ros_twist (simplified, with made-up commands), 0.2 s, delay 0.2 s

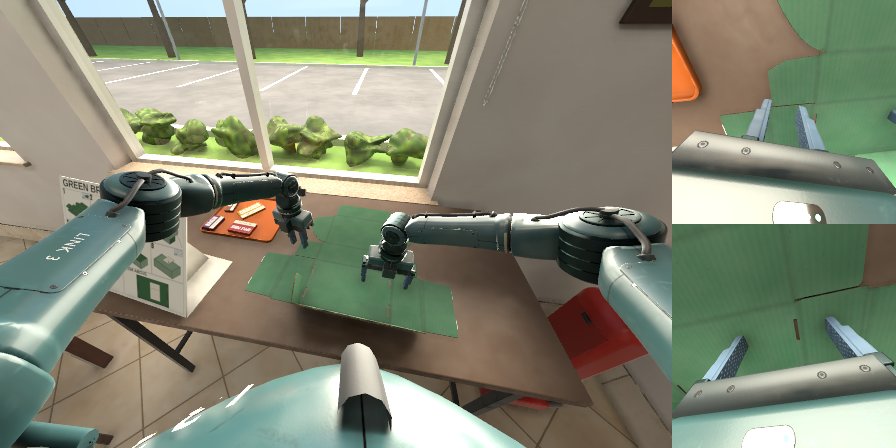R 495 -101 15, 2 0 -100, -12 -99 0, 109. L 590 166 53, -3 -9 -100, -42 -90 9, 35. Base. Head 5 42. Camera 109 8 570, 74 6 -67, 8 -100 0

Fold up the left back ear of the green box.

right_twist: {linear: {x: 0.000, y: 0.000, z: 0.000}, angular: {x: 0.00, y: 0.00, z: 0.00}}
right_gripper: {position: 0.110}
left_twist: {linear: {x: 0.006, y: 0.000, z: 0.001}, angular: {x: -0.03, y: -0.01, z: 0.13}}
left_gripper: {position: 0.035}
cmd_vel: {linear: {x: 0.000, y: 0.000}, angular: {z: 0.00}}
head: {pan: 0.00, tilt: 0.00}
